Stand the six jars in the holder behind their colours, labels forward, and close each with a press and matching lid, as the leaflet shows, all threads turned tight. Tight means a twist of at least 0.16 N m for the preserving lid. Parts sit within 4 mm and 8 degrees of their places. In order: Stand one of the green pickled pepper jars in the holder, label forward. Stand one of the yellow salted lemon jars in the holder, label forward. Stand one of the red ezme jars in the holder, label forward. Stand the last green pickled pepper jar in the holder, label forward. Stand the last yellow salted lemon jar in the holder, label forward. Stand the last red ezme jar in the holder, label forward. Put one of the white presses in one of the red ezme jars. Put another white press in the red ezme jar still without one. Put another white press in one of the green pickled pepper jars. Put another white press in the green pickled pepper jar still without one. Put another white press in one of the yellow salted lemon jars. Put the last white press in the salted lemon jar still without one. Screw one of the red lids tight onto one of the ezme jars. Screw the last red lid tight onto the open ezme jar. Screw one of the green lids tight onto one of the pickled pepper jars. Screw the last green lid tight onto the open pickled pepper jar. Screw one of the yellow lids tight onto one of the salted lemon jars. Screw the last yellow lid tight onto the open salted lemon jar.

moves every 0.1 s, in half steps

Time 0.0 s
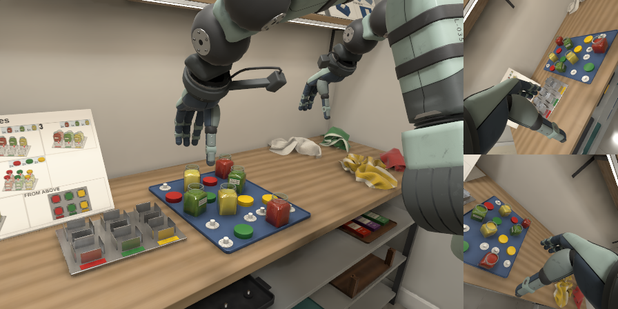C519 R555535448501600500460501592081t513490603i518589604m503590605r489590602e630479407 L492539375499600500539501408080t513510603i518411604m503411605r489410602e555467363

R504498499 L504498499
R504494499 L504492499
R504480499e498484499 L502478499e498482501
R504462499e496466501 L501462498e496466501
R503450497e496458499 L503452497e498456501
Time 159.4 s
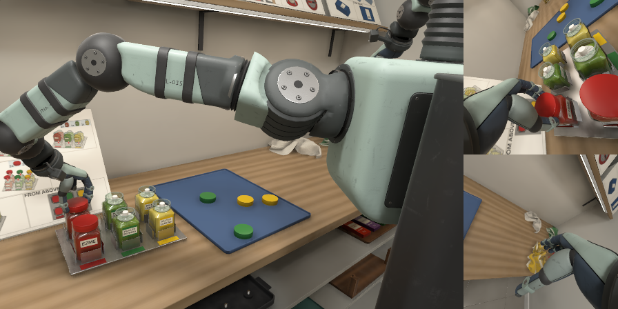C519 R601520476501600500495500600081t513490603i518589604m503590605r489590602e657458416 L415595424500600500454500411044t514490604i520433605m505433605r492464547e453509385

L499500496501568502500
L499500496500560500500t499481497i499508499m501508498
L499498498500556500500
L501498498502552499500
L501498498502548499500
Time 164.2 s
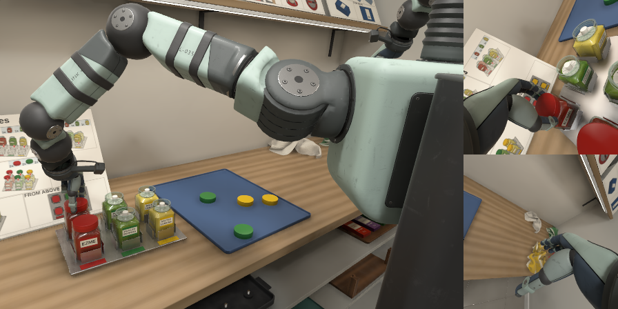C519 R601520476501600500495501600081t513490603i518589604m503590605r489590602e657457416 L415595424500600500515500401044t513489605i520432605m505433605r492466551e460497400

L502500499502604499500
L501498498500588500500m500513497r500499498
L501500498500574500500
L499500498501568502500e484564438
L499498496501566502500t499470492r500499498
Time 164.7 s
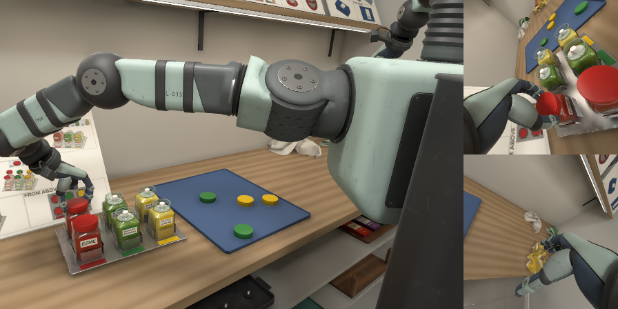C519 R601520476500600500495501600081t513490603i518589604m503590605r489590602e657458416 L415595424499600500443499418043t517489605i520432605m505433605r492465549e453516384

L501498498500568500500
L501498498499566498500
L505498496501542498500t495472493i499518498r500499499
L505496496501516498500t493472493
hold
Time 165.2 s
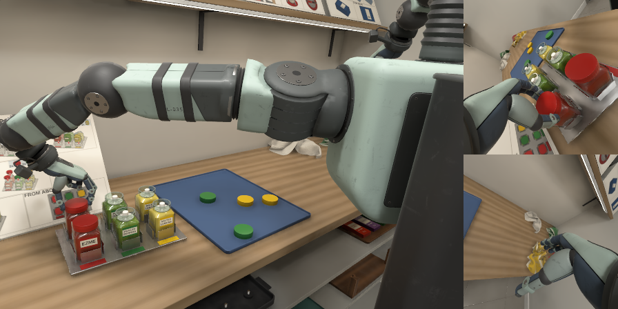C519 R601520477501600499495501600081t513490603i518589604m503590605r489590602e657458416 L415595424501600501417501444043t518487605i519431606m504433605r492464547e453520385

Lt492472492i500518497
Lt496479495i500514498m501510497
L505496496t498493499i500505500m501504499
L505494496t501500500i499500500m501500500
L505492496t500501500i499499500m500499500
L506488498
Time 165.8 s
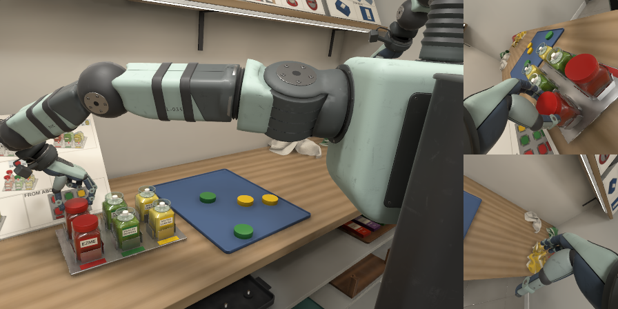C519 R601520477501600499495501600081t513490603i518589604m503590605r489590602e657458415 L415595424500600500417501444047t518490605i519429606m504431605r492464546e453520385

L509470502501496502500t499500500i500499500
L515456508499486502500t500502500i500498500m500498500
L533464522499472502500t498507500i501494500m500494500r500501503e503464510
L554478534499460498500t497509500i501492500m501492500r500502505e511430536
L566484541503454495500t496507500m501495500r500502506e522406562
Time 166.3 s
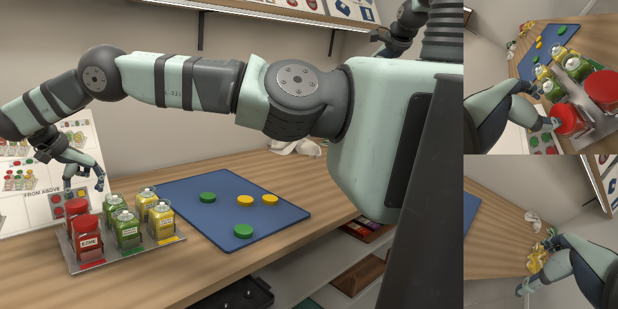C519 R601520476501600500495500600081t513490603i518589604m503590605r489590602e657458416 L421588429499600500429499429058t516495605i519423606m504425605r492465549e454511388

L564490542501450498500t497503500i500498500r500501505e536404575
L562496540500446500500i500501500r500500504e544416573
L568498547500442500500t499500500i500502500e553422566
L581500558500434500500i500503500e563424565
L592500565500426500500
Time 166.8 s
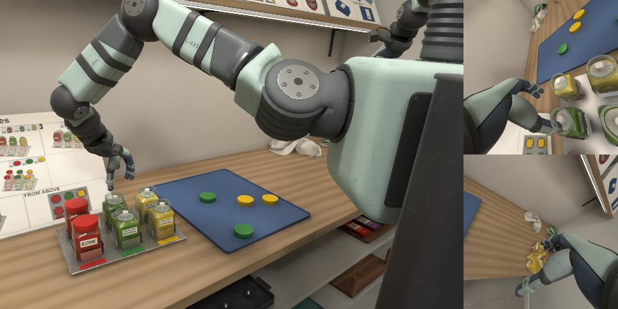C519 R601520476501600500495501600081t513490603i518589604m503590605r489590602e657457416 L439586443500600500475500403063t513499605i520422606m505423605r492466555e467487407

L596500566498422501500
L596500564498424501500
L591498561499428502500
L583500557499432502500
L578510554500434500500e614494571
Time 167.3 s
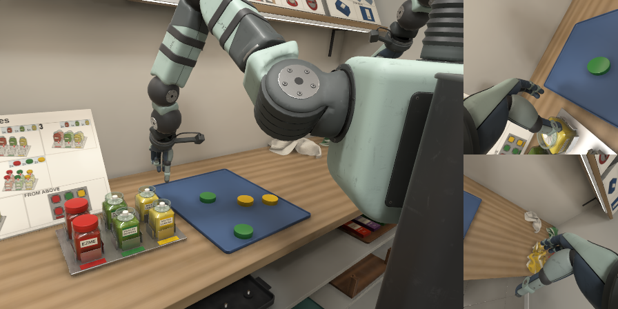C519 R601520477501600500495501600081t513490603i518589604m503590605r489590602e657457416 L463587460500600499542499409062t513499605i520424606m505423605r492466555e492474425

L576518555500434500500e614512569
L574530553501432502500e616534570
L571544552501430502500e611558568
L566550549501432502500
L559546545501436502500
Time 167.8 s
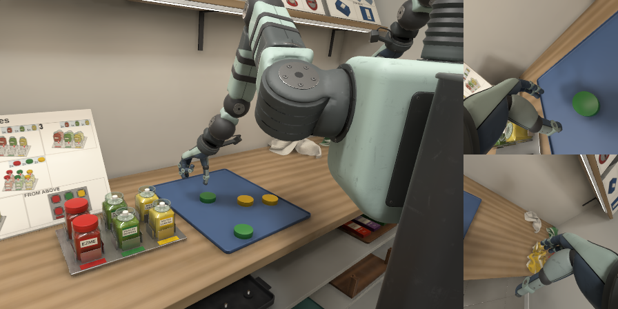C519 R601520477501600499495501600081t513490603i518589604m503590605r489590602e657457416 L482596475500600499587500450062t513499605i520424606m505423605r492466555e520484442

L547538534501448502500
L533526522500464500500
L520514511500480500500
L507504504
hold
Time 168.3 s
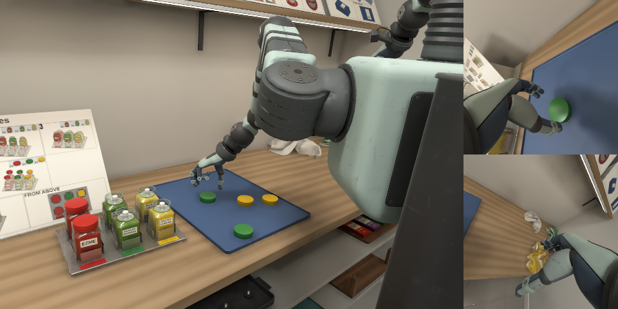C519 R601520476501600500495500600081t513490603i518589604m503590605r489590602e657457415 L491603481500600500597500477062t513499605i520424606m505423605r492466555e528494446

hold
hold
hold
L498498499
L496498499
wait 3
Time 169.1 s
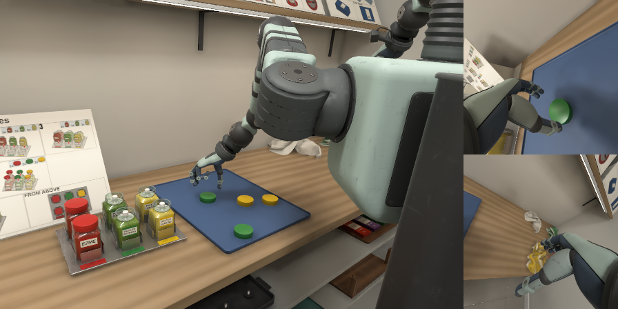C519 R601520477501600500495501600081t513490603i518589604m503590605r489590602e657457415 L490602482500600500597500477062t513499605i520424606m505423605r492466555e527494446

L501512498
L500526500
L500536500
L500538500t499499500m500502500
L501532498t499495500i500504500m500505500
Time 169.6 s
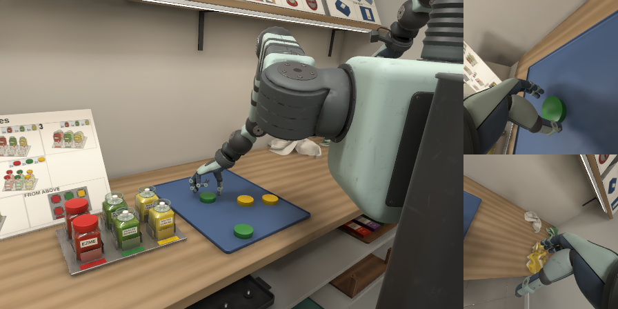C519 R601520477501600499495501600081t513490603i518589604m503590605r489590602e657457415 L490609482500600500597500477062t513498605i520424606m505424605r492466555e527500448

L501520498
L499510498t500496500i500504500m500505500
L499502498t500496500i500504500m500505500
Lt500496500i500504500m500505500
Lt500496500i500504500m500505500
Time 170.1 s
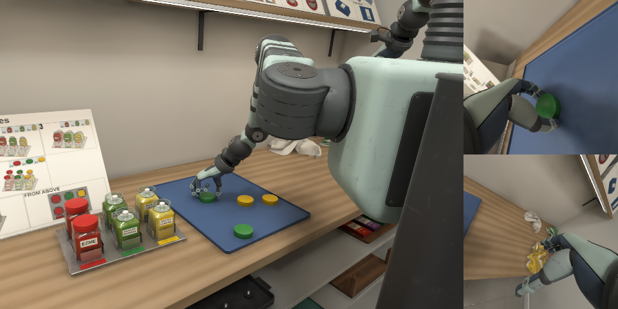C519 R601520476501600500495500600081t513490603i518589604m503590605r489590602e657457415 L490613482500600500597500477049t513492605i520430606m505431605r492466555e527503448

Lt500501500i500504500m501500500
Li500505500
Li500500499m500501500
Lt500492499i500501499m500504499
Lt501484499i500504500m500507499r500500498
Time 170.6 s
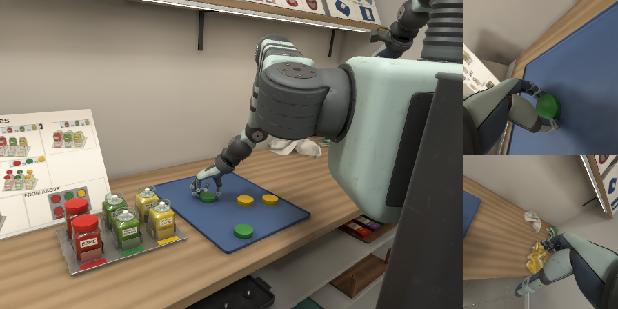C519 R601520477501600500495501600081t513490603i518589604m503590605r489590602e657457415 L490612482500600500597500477047t513493604i520433605m505433605r492466555e527503448

Lt501481498i499508500m500509498
Lt501483498i499508499r500500498
Lt501482498i499510499m499511498r500500498
Lr500500498
Lr500500498
